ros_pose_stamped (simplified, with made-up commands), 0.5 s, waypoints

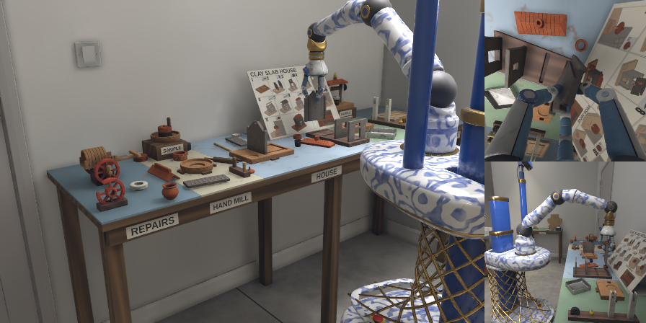R 631 78 159, 0 0 -100, 99 14 0, 16, tips 0 -12 146, 15 10 146, -15 10 146. Base. Camera -962 900 442, 91 -29 -29, -31 -95 -3
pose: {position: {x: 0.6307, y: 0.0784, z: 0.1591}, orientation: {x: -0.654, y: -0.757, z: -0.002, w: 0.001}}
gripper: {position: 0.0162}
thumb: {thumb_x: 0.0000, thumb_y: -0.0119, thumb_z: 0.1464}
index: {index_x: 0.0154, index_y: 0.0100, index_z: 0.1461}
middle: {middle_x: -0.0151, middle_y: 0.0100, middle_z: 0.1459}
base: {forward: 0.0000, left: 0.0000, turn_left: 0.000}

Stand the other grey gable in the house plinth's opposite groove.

pose: {position: {x: 0.5657, y: 0.1789, z: 0.1610}, orientation: {x: -0.851, y: -0.525, z: -0.012, w: 0.002}}
gripper: {position: 0.0023}
thumb: {thumb_x: 0.0000, thumb_y: 0.0060, thumb_z: 0.1365}
index: {index_x: 0.0114, index_y: -0.0025, index_z: 0.1418}
middle: {middle_x: -0.0113, middle_y: -0.0025, middle_z: 0.1413}
